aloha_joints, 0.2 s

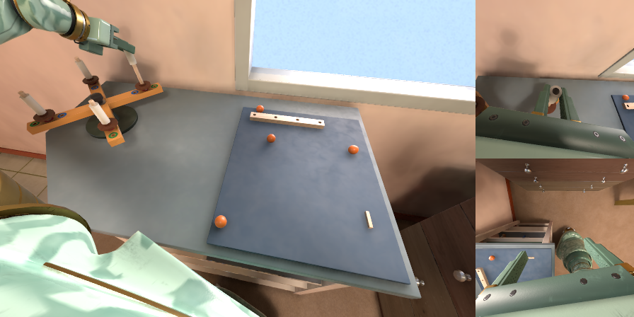R joints 153 73 -113 116 -117 137 -130, 390 -362 257, 0 0 -100, -84 -54 0, 110. L joints 96 100 -75 101 -112 58 -4, 511 601 208, 76 11 -64, 14 -99 0, 19. Torso joints 246. Base. Head 30 52. Camera 171 38 433, 53 31 -79, 50 -87 0
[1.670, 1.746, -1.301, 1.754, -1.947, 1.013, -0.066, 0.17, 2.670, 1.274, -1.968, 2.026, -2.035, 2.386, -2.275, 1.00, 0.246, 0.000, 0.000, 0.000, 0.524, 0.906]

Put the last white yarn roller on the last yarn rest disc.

[1.657, 1.749, -1.321, 1.759, -1.944, 0.974, -0.047, 0.08, 2.670, 1.274, -1.968, 2.026, -2.036, 2.386, -2.275, 1.00, 0.246, 0.000, 0.000, 0.000, 0.524, 0.907]
